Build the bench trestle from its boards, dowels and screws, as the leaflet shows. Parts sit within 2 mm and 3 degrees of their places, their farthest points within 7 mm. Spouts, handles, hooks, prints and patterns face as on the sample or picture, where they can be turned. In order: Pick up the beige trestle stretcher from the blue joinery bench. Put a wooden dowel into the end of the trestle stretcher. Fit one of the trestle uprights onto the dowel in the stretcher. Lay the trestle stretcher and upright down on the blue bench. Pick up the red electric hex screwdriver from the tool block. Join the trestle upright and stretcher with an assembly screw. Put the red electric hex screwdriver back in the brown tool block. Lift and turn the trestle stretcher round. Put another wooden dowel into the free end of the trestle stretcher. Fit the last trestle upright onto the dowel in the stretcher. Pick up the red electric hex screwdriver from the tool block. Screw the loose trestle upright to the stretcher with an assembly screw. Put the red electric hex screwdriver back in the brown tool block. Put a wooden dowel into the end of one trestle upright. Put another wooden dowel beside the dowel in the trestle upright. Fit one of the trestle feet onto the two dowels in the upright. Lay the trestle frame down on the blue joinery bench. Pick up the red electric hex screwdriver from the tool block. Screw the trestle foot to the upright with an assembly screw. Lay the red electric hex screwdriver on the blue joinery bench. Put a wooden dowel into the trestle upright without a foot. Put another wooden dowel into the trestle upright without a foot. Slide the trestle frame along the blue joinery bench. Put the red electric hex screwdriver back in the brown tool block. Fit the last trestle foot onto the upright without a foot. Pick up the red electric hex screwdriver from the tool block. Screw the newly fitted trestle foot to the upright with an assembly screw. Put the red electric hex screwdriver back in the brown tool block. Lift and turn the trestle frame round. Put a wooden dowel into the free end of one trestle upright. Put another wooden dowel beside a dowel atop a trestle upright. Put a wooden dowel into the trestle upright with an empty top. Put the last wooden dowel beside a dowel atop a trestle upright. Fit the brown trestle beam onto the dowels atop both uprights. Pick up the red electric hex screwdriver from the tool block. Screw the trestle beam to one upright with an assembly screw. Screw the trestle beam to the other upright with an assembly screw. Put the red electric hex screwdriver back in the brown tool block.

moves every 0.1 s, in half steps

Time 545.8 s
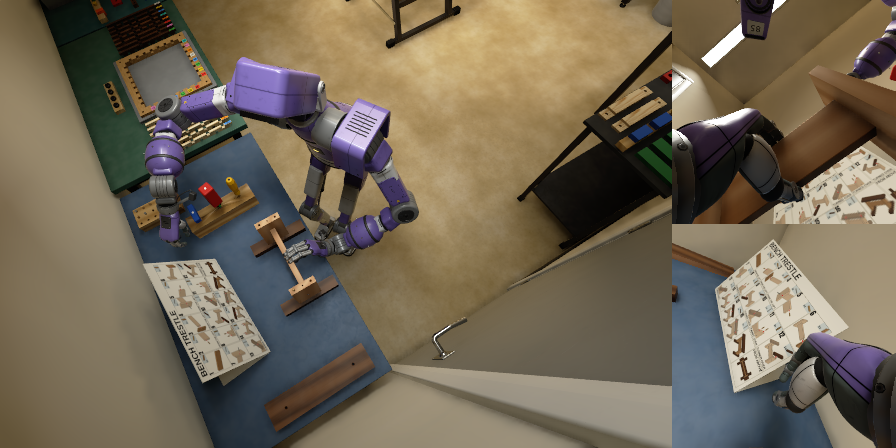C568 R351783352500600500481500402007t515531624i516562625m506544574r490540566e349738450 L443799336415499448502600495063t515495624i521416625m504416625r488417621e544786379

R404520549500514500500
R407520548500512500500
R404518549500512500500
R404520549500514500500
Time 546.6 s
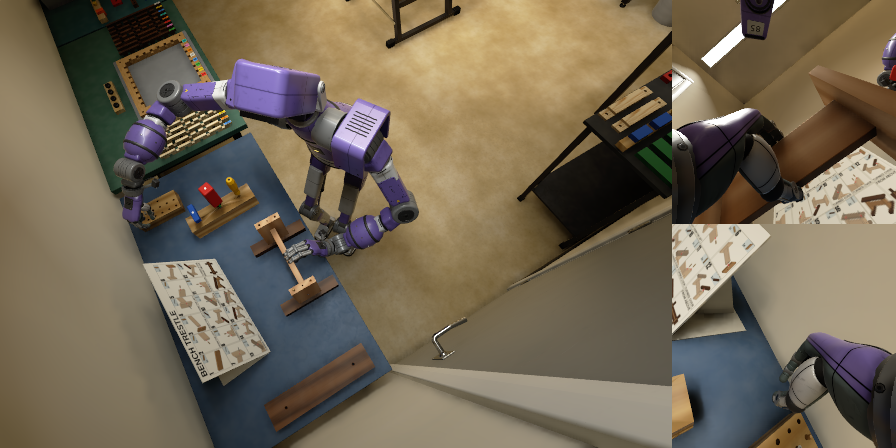C568 R309792373501600500462500408007t515531624i516562625m506544574r490540566e349734462 L443799336415499448502600495063t515494624i521416625m504416625r488417621e544786379

R404518549502514501500 Lt504444482m501516496r500507500
R408518546500512500500
R411518543499512502500
R433524532499510502500
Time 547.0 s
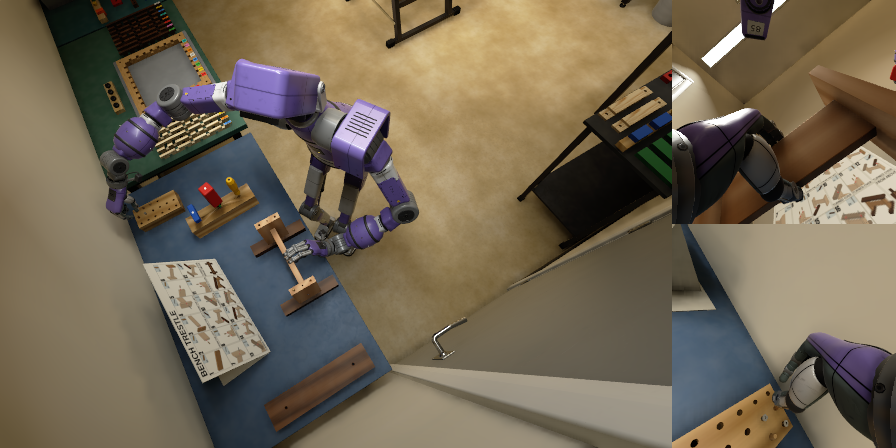C568 R289796383500600500454500411007t515531624i516562625m506544574r490540566e349736458 L443799336415499447502600495063t515494624i521416625m505416625r487417622e545786379

R460530520502506501500
R482526509
R494514503
hold
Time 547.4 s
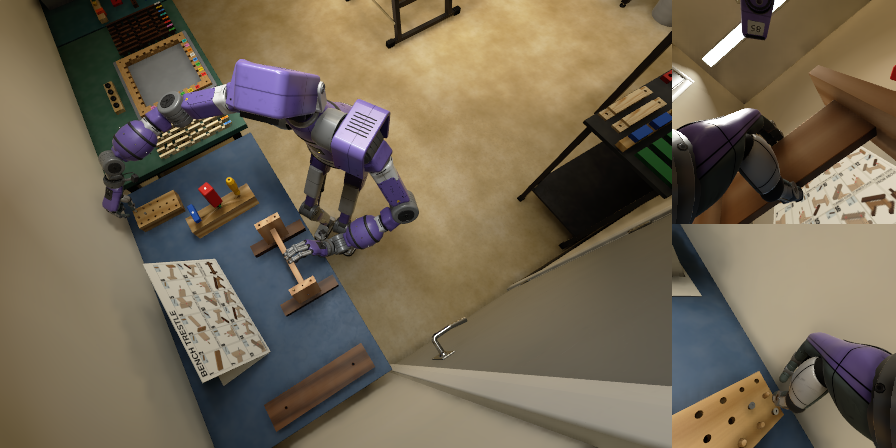C568 R284800386500600500451501413007t515531624i516562625m506544574r490540566e349739454 L443799336415499447502600495063t515494624i521416625m505416625r487417622e544786379

hold
hold
R502518501
R503534499
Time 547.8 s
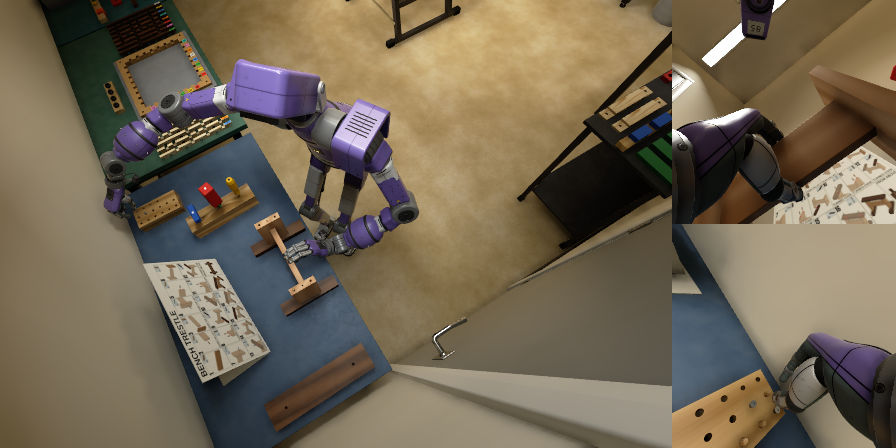C568 R284802386500600501451500413007t515531624i516562625m506544574r490540566e349740454 L443799336415499447502600495063t515494624i521416625m505416625r487417622e544786379

R503540499498502499500
R500536500497502501500
R501530498
R501524498
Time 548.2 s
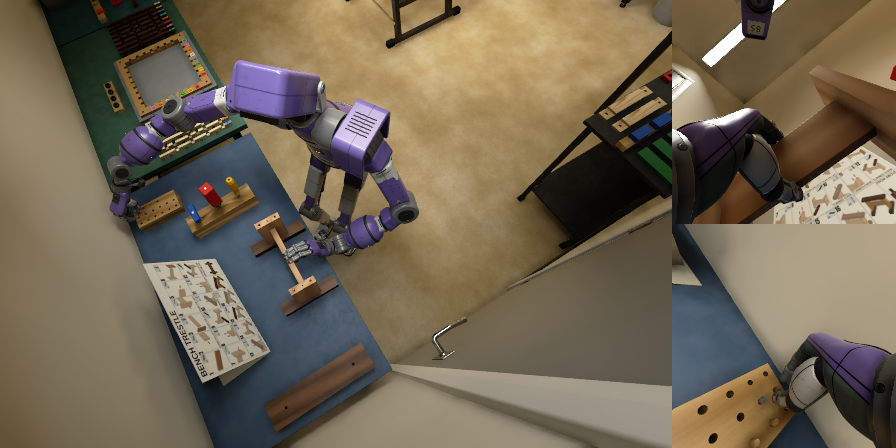C568 R284810385500600499451499413007t515531624i516562625m506544574r490540566e350743452 L443799336415499447502600495063t515494624i521416625m505416625r487417622e544786379

R500512500
hold
hold
Rt500504500i500496500
hold
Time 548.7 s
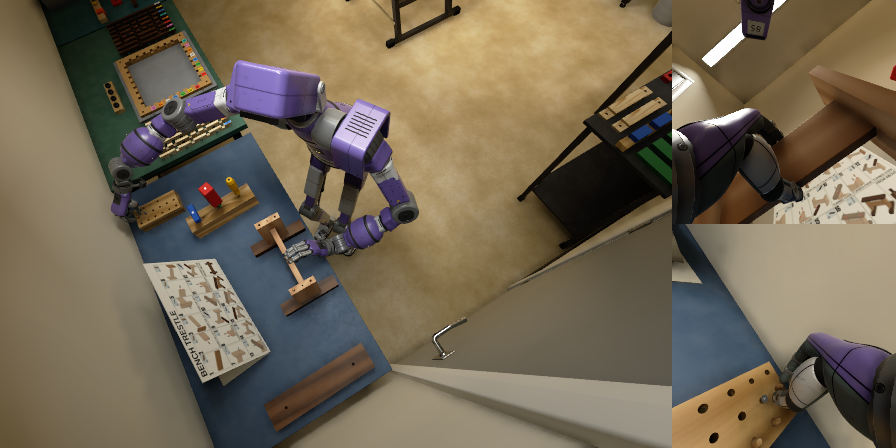C568 R284811386500600499451499413004t515533624i516560625m506544574r490540566e351744452 L443799336415499447502600495063t515494624i521416625m505416625r487417622e544786379

Rt500504500i500496500
Rt500501500i500499500
Rt501505498i501495498m500500498r500500498
Rt500499500i500499500m500499500r500499500
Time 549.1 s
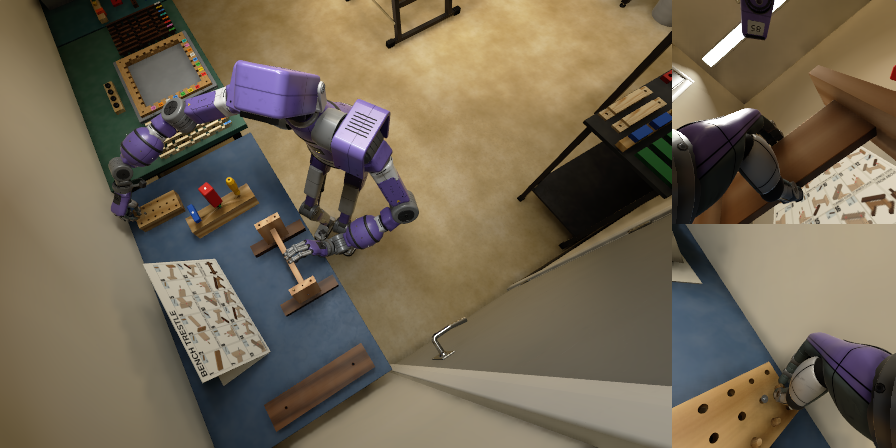C568 R284811385500600499451499413000t515536624i516556625m506544573r490540565e351744452 L443799336415499447502600495063t515494624i521416625m505416625r487417622e544786379

Rt500503499i500496499m500500499r500500499
Rt500505499i501495499m500500497r500500497
Rm500500497
Rm500500497r500500497
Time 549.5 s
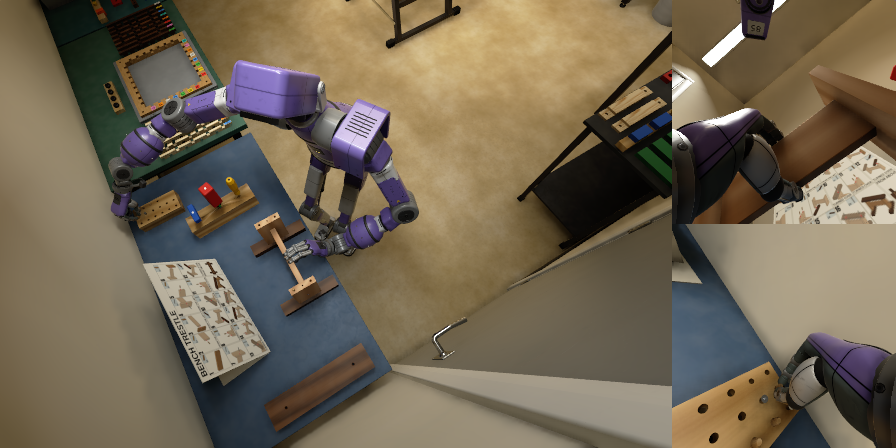C568 R284811386500600499451499413000t515536624i517556625m506544571r490540562e351744452 L443799336415499447502600495063t515494624i521416625m505416625r487417622e544786379

Rt501506499m500500497r500500497
Ri501495498
Rm500500497r500501497
hold
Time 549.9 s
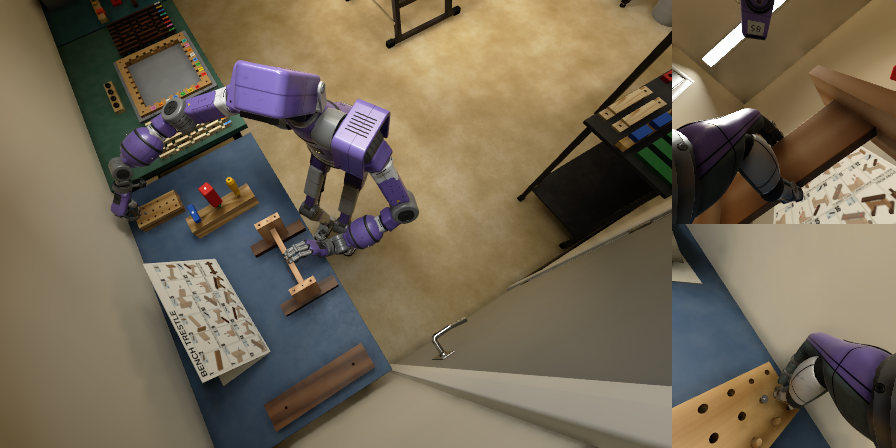C568 R284811386500600499451499413000t515537624i517556625m506544568r490541559e351744452 L443799336415499447502600495063t515494624i521416625m505416625r487417622e544786379

Ri500494498m500500497r500501498
hold
hold
R500490500
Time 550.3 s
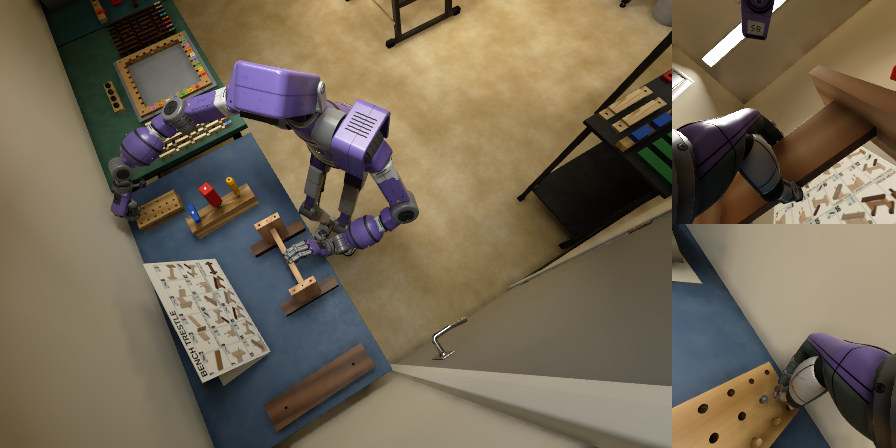C568 R284811385500600500451499413000t515537624i516555625m506544565r490542558e351744452 L443799336415499447502600495063t515494624i521416625m505416625r487417622e544786379

R500480500
R499474502
R499472502
R502462501
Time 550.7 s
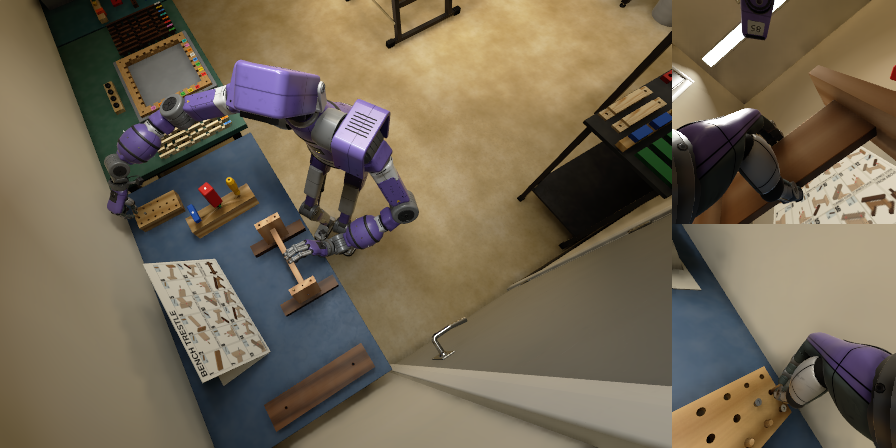C568 R284805386500600499451499413000t515537624i516555625m506544565r490542558e350742454 L443799336415499447502600495063t515494624i521416625m505416625r487417622e544786379

R509454496500498500500
R538456484500492500500
R571468470500488500500e498472538
R591476465501486498500
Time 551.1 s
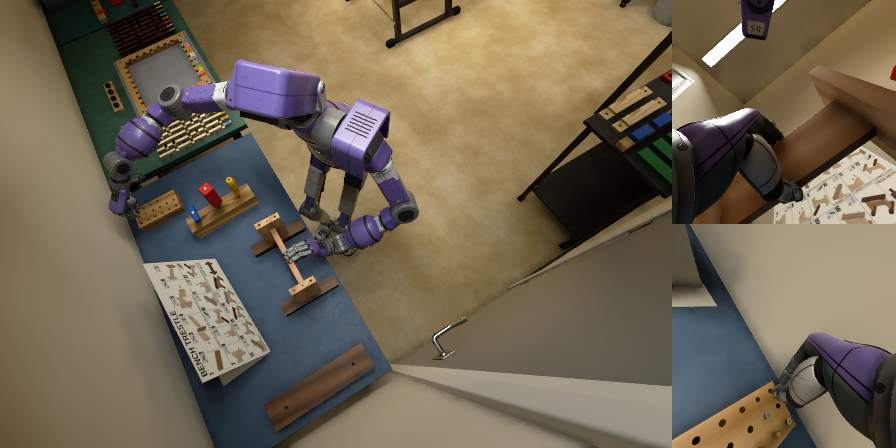C568 R292797382499600500455499411000t515537624i516555625m506544565r490542558e349737460 L443799336415499447502600495063t515494624i521416625m505416625r487417622e544786379

R598476461501484498500
R603480460501482498500
R599480459498482499500
R602478457498482499500
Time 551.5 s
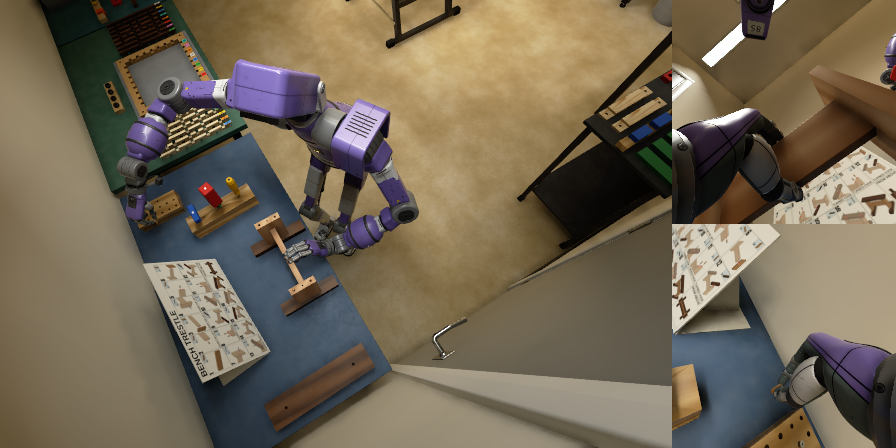C568 R316792373499600500468499405000t515537624i516555625m506544565r490542558e350734464 L443799336415499447502600495063t515494624i521416625m505416625r487417622e544786379

R601476459500484500500
R602478457501484498500
R599480459499484497500
R601478459499482497500t501507498i501495499m500500499r500501500e497504476
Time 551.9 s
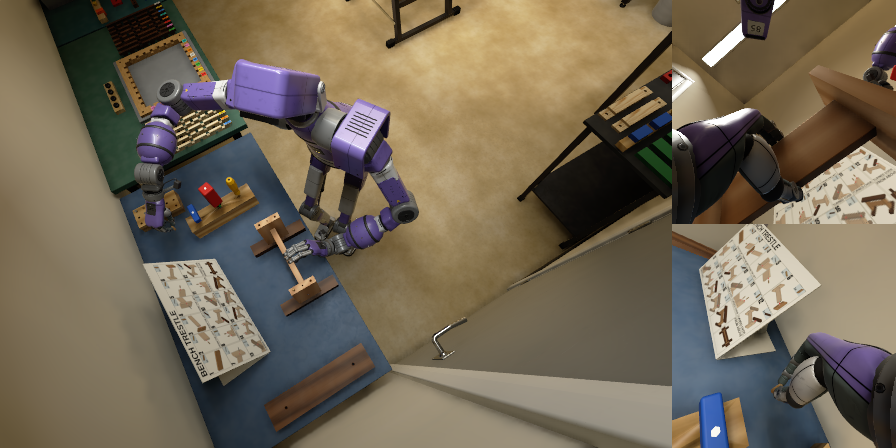C568 R338787364500600499479499402000t515537624i516555625m506544565r490542558e349735462 L443799336415499447502600495063t515494624i521416625m505416625r487417622e544786379

R599478459500482500500e496504469
R599478459500482500500
R602480457501482498500
R599478458501484498500
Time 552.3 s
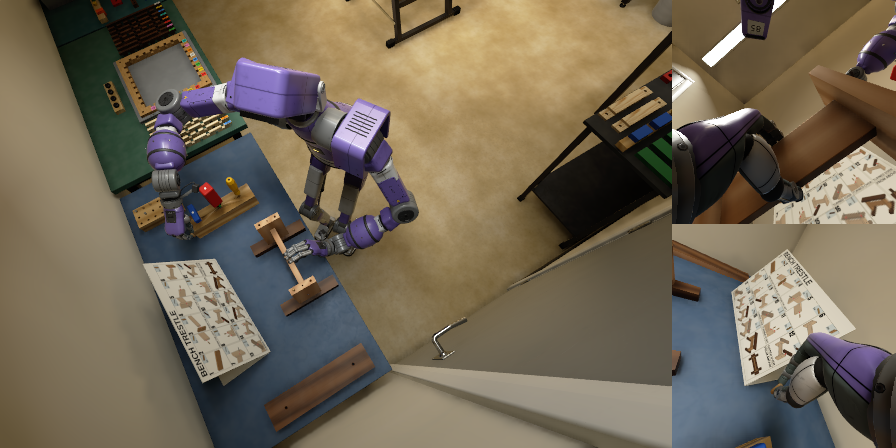C568 R359783355500600500492500400000t515537624i516556625m506544565r490542558e349737454 L443799336415499447502600495063t515494624i521416625m505416625r487417622e544786379

R599478459500484500500
R600478460500484500500
R601478459500482500500e506510429 Lt505444482m499516496r500507499
R601478459500482500500
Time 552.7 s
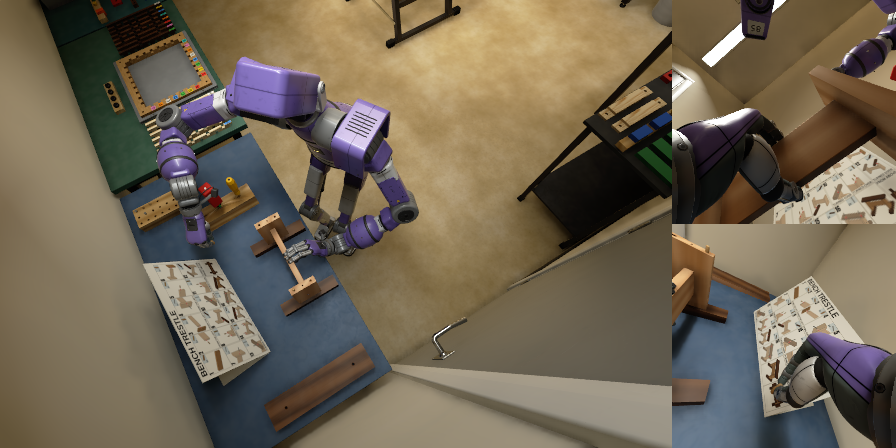C568 R381778346499600500505500400000t515537624i516556625m506544565r490542558e350740441 L443799336415499447502600495063t515494624i521416625m504416625r487417622e544786379

R601478459498484499500
R599478459499484497500
R601478459500482500500
R599478458500484500500
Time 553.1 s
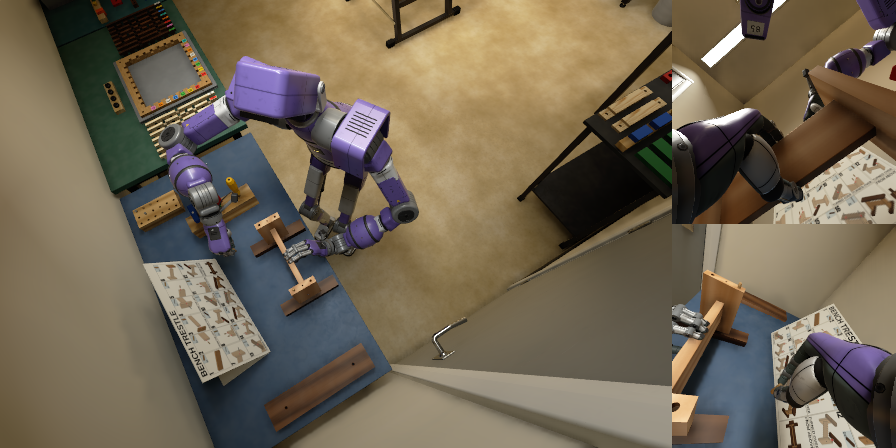C568 R402773337500600500517500401000t515537624i516556625m506544565r490542558e354743423 L443799336415499447502600495063t515494624i520416625m504416625r487417622e544786379

R601478459500484500500
R599478459500484500500e542492416
R599478459500482500500e548486419
R601478459498482499500e554488420
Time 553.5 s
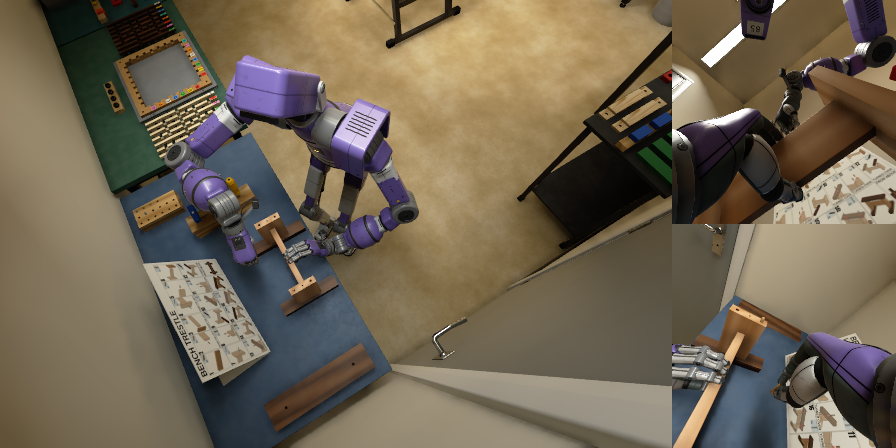C568 R421769329500600500528500404000t515537624i516556625m506544565r490542558e364741404 L443799336415499447502600495063t515494624i520416625m504416625r487417622e544786379

R600480460498484499500e558488424
R601478459500484500500
R599476459500484500500
R600480460498482499500
